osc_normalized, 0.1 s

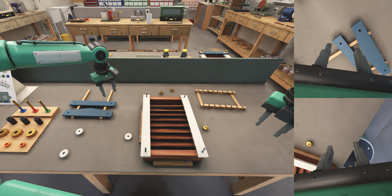R 453 -362 179, 1 -1 -100, -71 -71 0, 45. L 592 296 136, 0 -2 -100, -78 63 -1, 51. Base. Head 10 42. Camera 137 14 542, 73 13 -67, 17 -99 0

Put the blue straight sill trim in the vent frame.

[0.000, 0.000, 0.000, 0.000, 0.000, 0.000, 0.19, -0.014, 0.173, 0.000, -0.001, 0.005, 0.161, 0.07, 0.000, 0.000, 0.000, 0.000, 0.000]
